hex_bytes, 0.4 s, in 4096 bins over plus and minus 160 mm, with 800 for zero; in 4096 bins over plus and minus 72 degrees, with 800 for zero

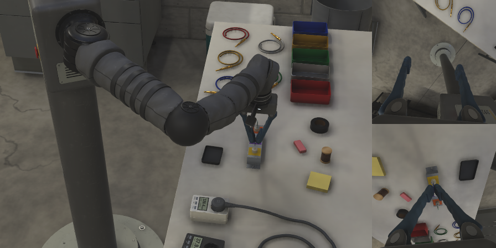R 187 1166 1332, 1 99 10, -99 -1 15, 2. L -113 904 1826, 0 100 0, 22 0 -98, 124. Camera 1250, -1 64 77, 100 1 0

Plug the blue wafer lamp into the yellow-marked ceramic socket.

80280081E8048017FFFEF8007FF800800800800000
